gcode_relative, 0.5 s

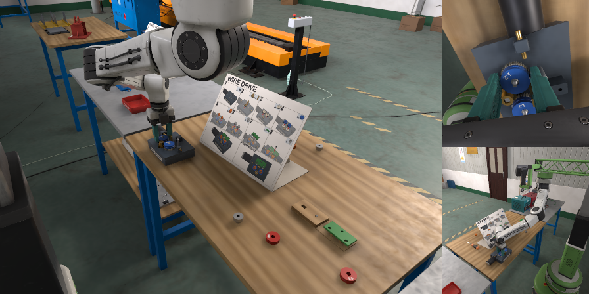R 434 536 63, 0 0 -100, 100 -9 0, 42. Base. Camera 15 -512 695, 47 71 -52, 84 -55 0

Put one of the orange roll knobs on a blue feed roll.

G91 G1 X0.4 Y-0.6 Z49.2 A0.0 B0.0 C0.0 S39.0
